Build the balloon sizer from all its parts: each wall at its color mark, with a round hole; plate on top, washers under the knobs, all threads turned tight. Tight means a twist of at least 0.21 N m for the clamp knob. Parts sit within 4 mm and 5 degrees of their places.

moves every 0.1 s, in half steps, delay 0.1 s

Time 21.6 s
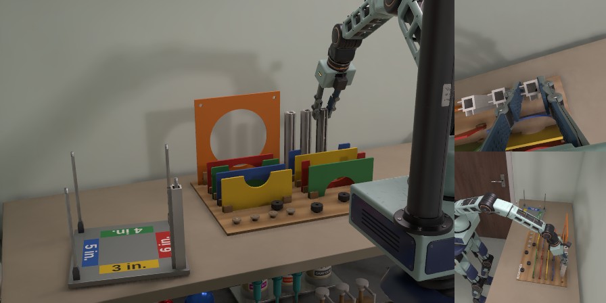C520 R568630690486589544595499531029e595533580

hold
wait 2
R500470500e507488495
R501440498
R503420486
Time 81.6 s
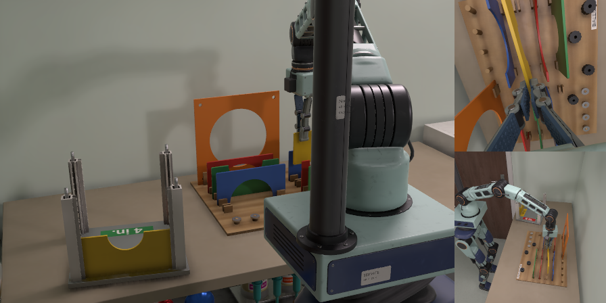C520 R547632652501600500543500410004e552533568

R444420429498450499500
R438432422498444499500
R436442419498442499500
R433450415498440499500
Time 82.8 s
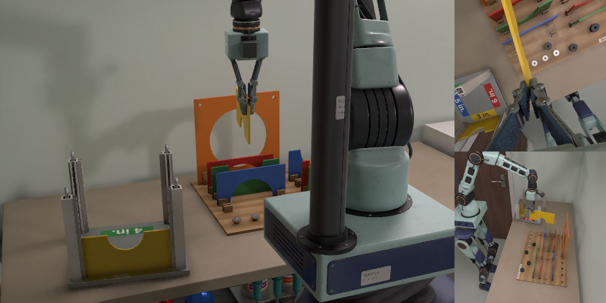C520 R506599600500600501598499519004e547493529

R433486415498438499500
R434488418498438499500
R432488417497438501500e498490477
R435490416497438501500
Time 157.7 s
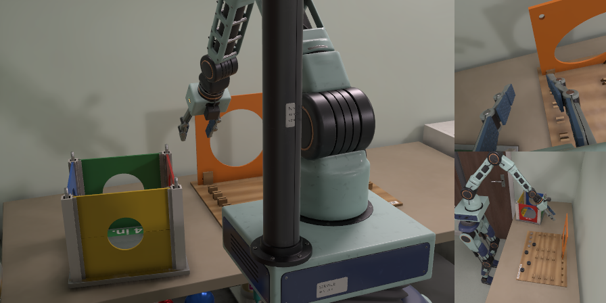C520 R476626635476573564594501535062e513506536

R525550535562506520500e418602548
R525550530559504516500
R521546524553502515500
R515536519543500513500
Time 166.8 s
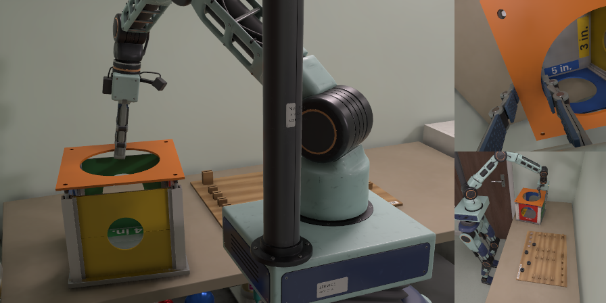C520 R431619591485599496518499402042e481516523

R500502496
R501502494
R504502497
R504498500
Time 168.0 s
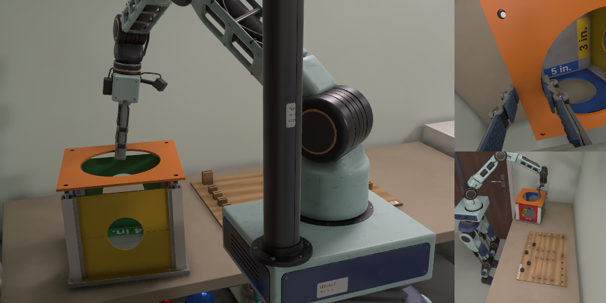C520 R432620591486599496518498402042e481516523

hold
hold
hold
R500502500
R500508500
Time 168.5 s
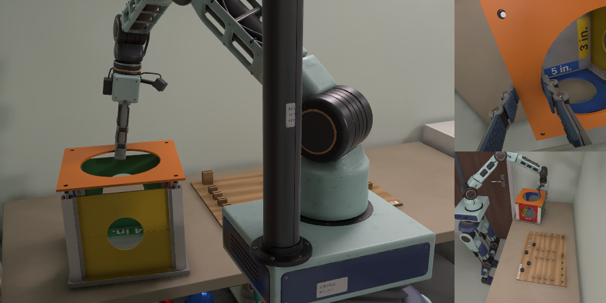C520 R432620591485599496518499402042e482516523

R499510502
R499510502
R499508502
R499508502
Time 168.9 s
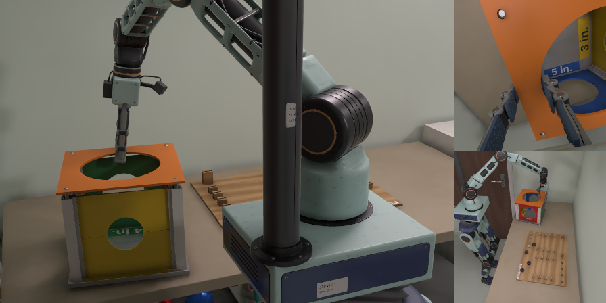C520 R431622591486599496518498402042e481517524

R499508502
R500500500
hold
hold
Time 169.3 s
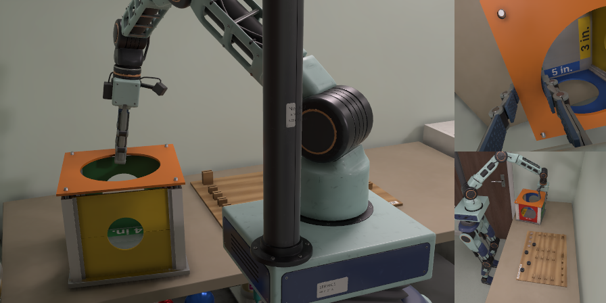C520 R431622591485599496518498402042e481517524

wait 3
R498500504
R497502505
R496502504
R496502500
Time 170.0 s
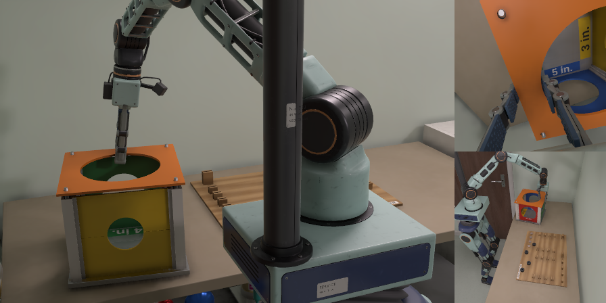C520 R431622591485599496518499402042e481517524

R496502498
R500502496
R504502497
R505502498
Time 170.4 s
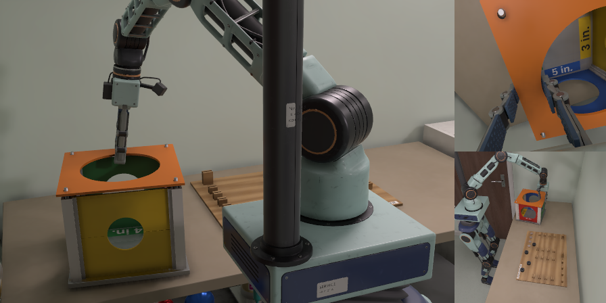C520 R431622591485599496518499402042e481517524

R505496503
R504496506
R501498507
R499500506
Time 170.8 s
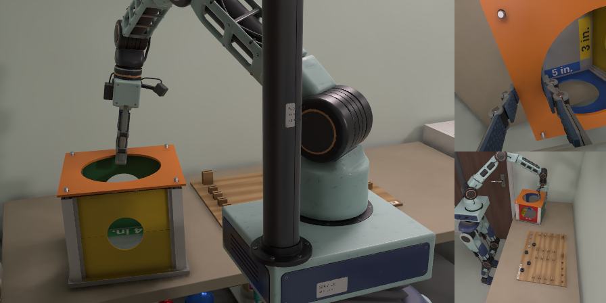C520 R432622591485599496518499402042e481517524

R496498507
R495498506
R496498503
R499498502
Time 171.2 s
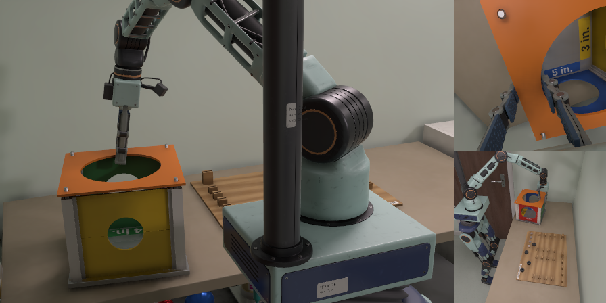C520 R432623591486599496518498402042e481517524

hold
hold
R501502503
R501506503
R501510503
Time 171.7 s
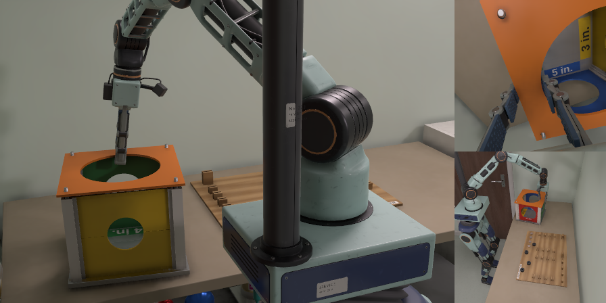C520 R431623591485599496518499402042e481517524

R499510502
R499508502
hold
R501502503
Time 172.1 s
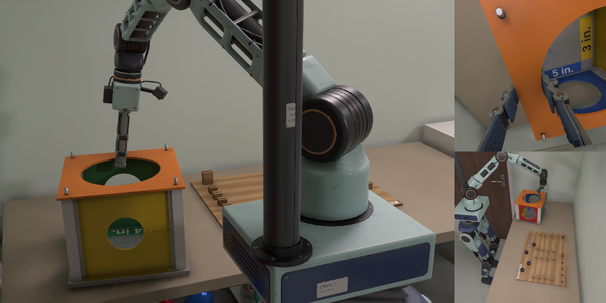C520 R431625591485599496518499402042e480518524

hold
hold
R500500500
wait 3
R500500500500500500514
hold
hold
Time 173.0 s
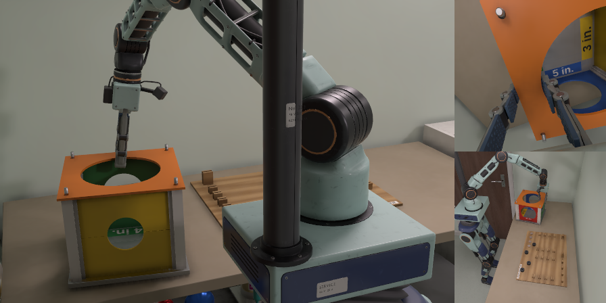C520 R431625591485599496518499402044e481517524

hold
hold
hold
R502478501
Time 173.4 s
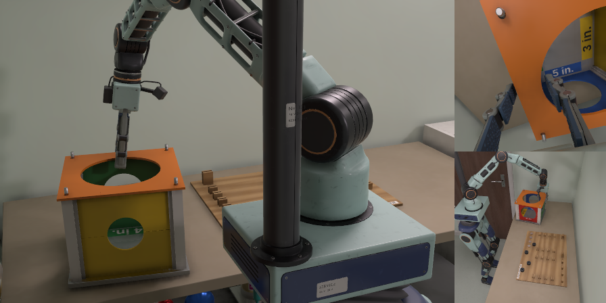C520 R431625591485599496518499402056e481517524

R504454500500500500482
R515442492
R531444482500498500500
R566454475501494498500
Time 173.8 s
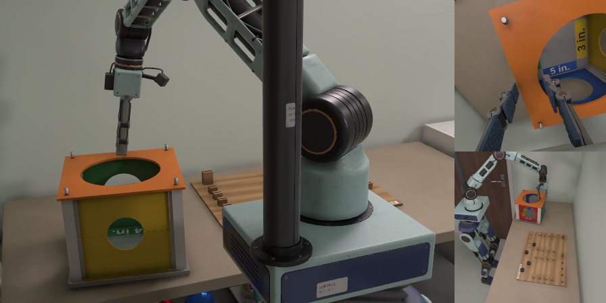C520 R434615590485599496518499402041e483513522

R600466474502492496500
R619486481500492496500
R624506493500490496500
R621526504501488494500
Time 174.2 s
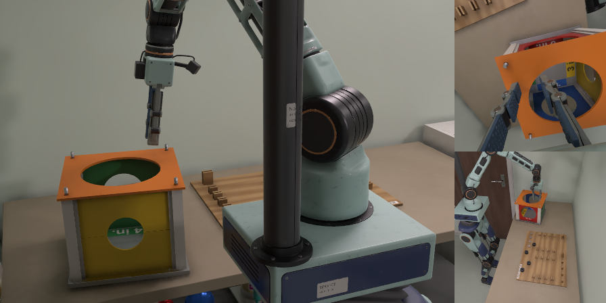C520 R455609585487599497523500403038e494501515

R618538510501488494500
R613546516501488494500
R609554523501486494500
R605562528502486492500
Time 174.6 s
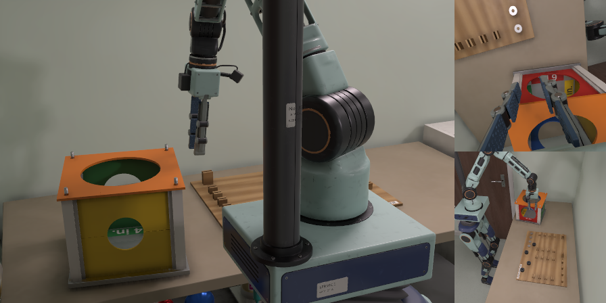C520 R481618588491600497532500405038e502498518

R599568529504488493500
R596574532503488495500
R594576536503488495500
R588578539505486494500
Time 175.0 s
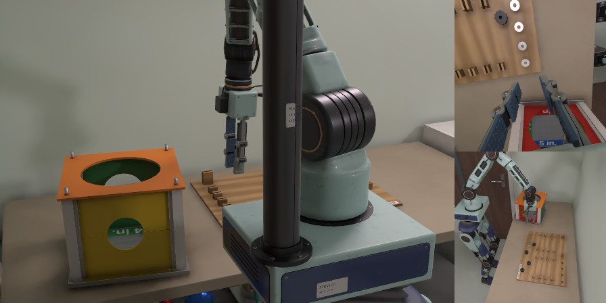C520 R503633594495600497542499409038e506503529

R584580538505486494500
R572572534504488496500
R558562531504492497500
R542544523504494497500
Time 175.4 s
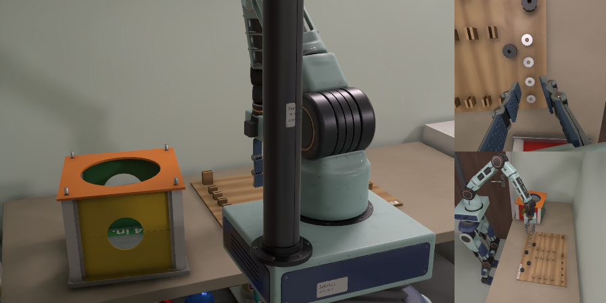C520 R520650602499600499550500414038e511513543

R526528515
R513512506503498499500
hold
hold
